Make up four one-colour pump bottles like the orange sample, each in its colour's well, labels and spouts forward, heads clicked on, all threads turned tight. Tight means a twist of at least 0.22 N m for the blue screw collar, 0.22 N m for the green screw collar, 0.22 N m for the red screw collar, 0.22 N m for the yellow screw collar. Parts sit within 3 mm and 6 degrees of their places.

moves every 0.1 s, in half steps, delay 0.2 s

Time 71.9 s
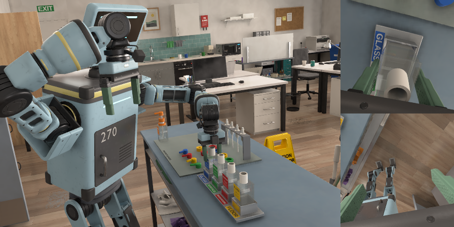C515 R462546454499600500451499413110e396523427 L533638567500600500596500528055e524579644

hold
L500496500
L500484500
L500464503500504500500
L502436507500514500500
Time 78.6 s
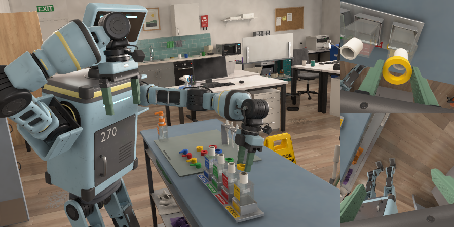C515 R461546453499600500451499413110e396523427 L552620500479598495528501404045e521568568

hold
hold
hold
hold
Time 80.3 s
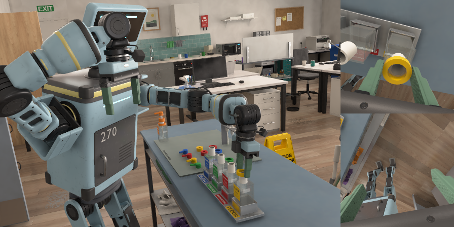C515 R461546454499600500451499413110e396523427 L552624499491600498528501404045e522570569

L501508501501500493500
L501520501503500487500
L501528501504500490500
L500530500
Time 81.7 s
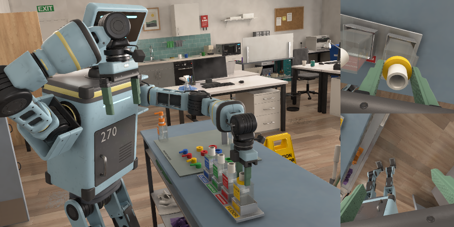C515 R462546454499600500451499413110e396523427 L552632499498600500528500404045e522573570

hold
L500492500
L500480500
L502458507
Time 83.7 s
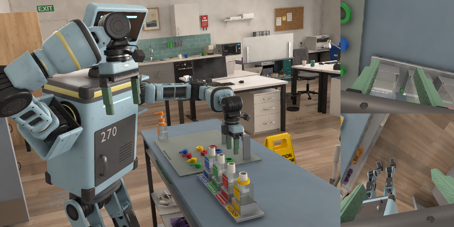C515 R462546454499600500451499413110e396523427 L556632573499600500528500404058e526573641

L491526607
L490526608
L487526609
L484526609
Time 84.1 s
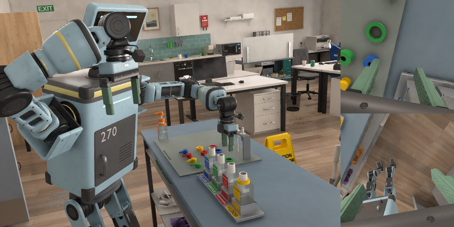C515 R462546454499600500451499413110e396523427 L555638597499600499528500404058e515572659

L483526610
L483526607
L483526607501500499500
L481528609
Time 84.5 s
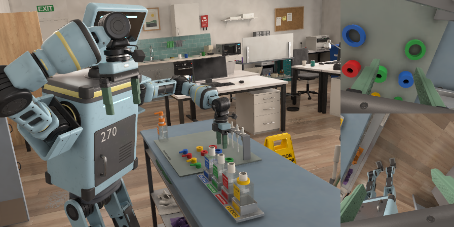C515 R462546454499600500451499413110e396523427 L552644621499600500528500404058e502569673

L481528609
L482528602e451486529
L483528595500500500500
L486524576
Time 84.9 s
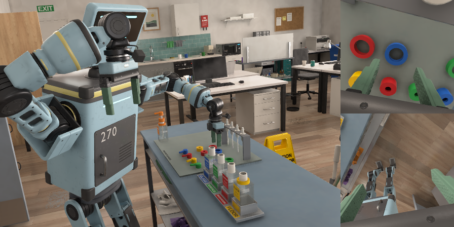C515 R462546454499600500451499413110e396523427 L548650645499600500528500404058e490564682

L491520553
L496512526
L499506510
hold
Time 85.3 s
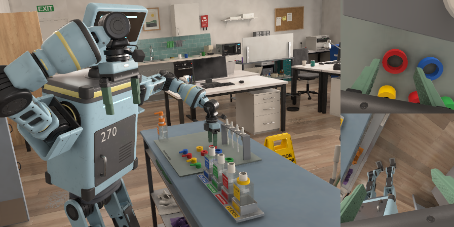C515 R461546454499600500451499413110e396523427 L545655659499600500527500404058e483562685

hold
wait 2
L501510499
L501522499499500499500
L501528499
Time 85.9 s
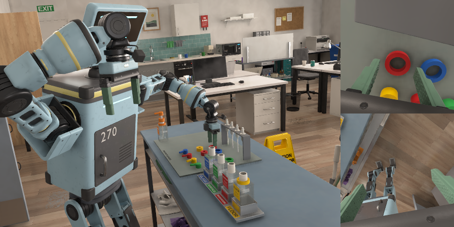C515 R462546454499600500451499413110e396523427 L545655660499600500528500404058e483562685

L501526499
L500516500
hold
hold
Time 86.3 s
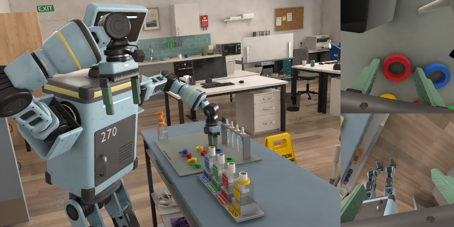C515 R462546454499600500451499413110e396523427 L545660660500600499527499404058e485564684

hold
hold
L500500500500500500460
L500500500500500500460
L500500500500500500460
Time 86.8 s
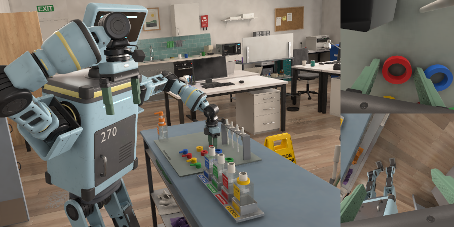C515 R462546454499600500451499413110e396523427 L545661660500600499527499404058e486564684

L500500500500500500490
L501492499500500500490
L501480496500500500490
L502466480
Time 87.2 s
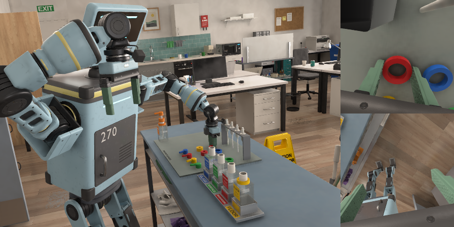C515 R462546454499600500451499413110e396523427 L545661660500600499527499404045e486564684

L501450453499500501500
L503446428499500504500
L503450409498500506500
L502458398498500506500
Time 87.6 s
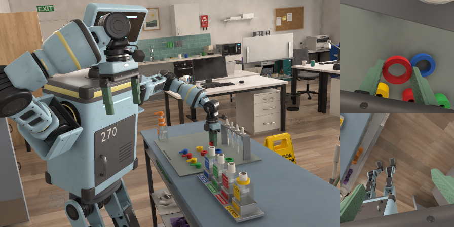C515 R461546454499600500451499413110e396523427 L546652653500600499528499404045e484563685

L502462395499500504500
L502464395499500504500
L500468394499500504500
L502470392498500506500
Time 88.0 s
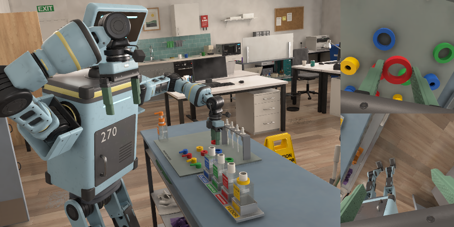C515 R462546454499600500451499413110e396523427 L546643631496600498528499404045e491565681

L505470392498500506500
L505470392499500504500e564510442
L502470392499500504500
L502468392499500504500
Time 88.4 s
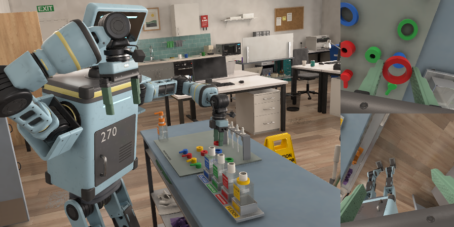C515 R462546454499600500451499413110e396523427 L546636607492600497528499404045e504569672

L500472394499500504500
L503472394499500504500
L503470394499500504500
L502470392497500503500
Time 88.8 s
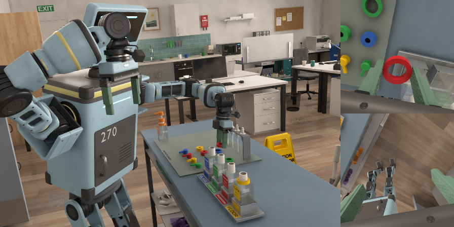C515 R462546454499600500451499413110e396523427 L547630584489599496528499404045e517571657

L502470392497500503500e540492410
L502472392499500504500
L502472392499500504500
L502476392497500503500
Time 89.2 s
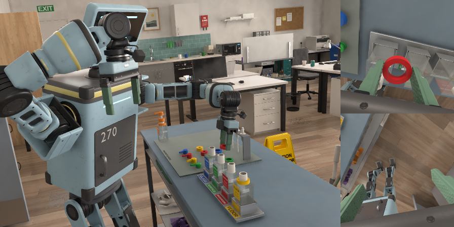C515 R462546454499600500451499413110e396523427 L547623560486599495528499404045e527571637

L502478389497500503500
L499488392497500503500
L497498401497500503500
L495510424
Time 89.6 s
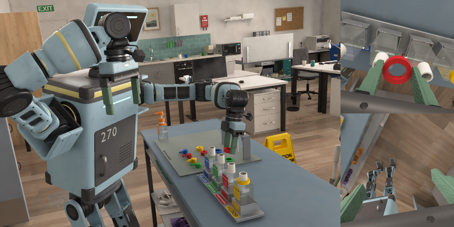C515 R462546454499600500451499413110e396523427 L547618536482598494528499404045e532570615

L496518456499500501500
L496520483
hold
hold
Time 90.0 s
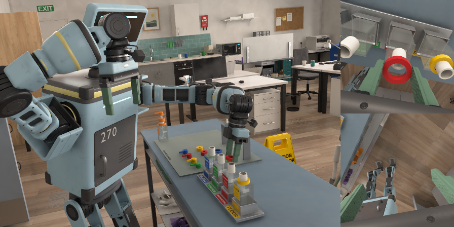C515 R462546453499600500451499413110e396523427 L546620522480598493528499404045e532570599

hold
hold
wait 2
L501504499501502501500
L503508497
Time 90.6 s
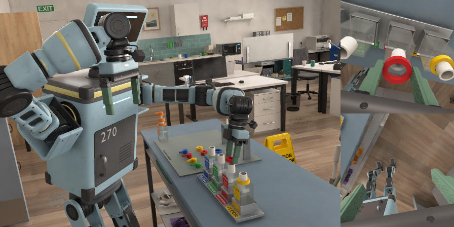C515 R462546454499600500451499413110e396523427 L546621522480598493528499404045e532571598

L501510499500500503500
L500508500
L497506500500500500500
L493504499501500496500
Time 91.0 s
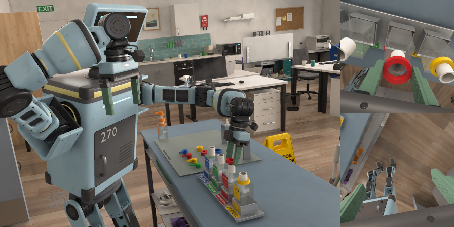C515 R462546454499600500451499413110e396523427 L546622521479597494528500404045e531572597

L494506498503500484500
L499508499507500474500
L500504500506500481500
hold
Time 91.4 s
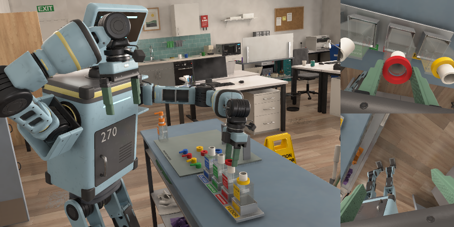C515 R462546454499600500451499413110e396523427 L545624521487599496528499404045e531572598

L500500500
hold
hold
hold
